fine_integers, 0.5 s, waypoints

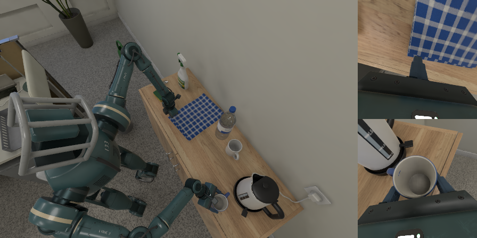R 645 8 859, 70 -12 -71, -17 -99 0, 78. L 257 447 847, 0 1 -100, 79 -61 0, 0. Camera 494 -89 1855, -16 46 -88, 96 27 -3
64539,826,85891,28337,-2358,11753,7826,25736,44710,84747,-28119,-13822,-149,0

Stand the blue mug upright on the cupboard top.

64588,834,85355,28355,-2403,11777,6600,25717,44701,84765,-28121,-13821,-155,17
